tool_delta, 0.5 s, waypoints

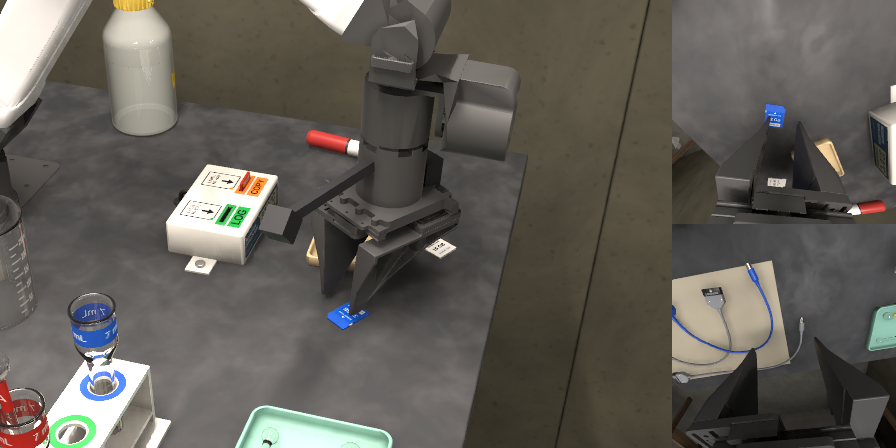R -166 452 173, 0 100 5, 22 -5 97, 75. L 18 561 696, -4 100 -2, -64 -1 77, 34. Camera 579, 1 57 82, 100 -2 0

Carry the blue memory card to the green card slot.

R500500500 L494491493503497498500
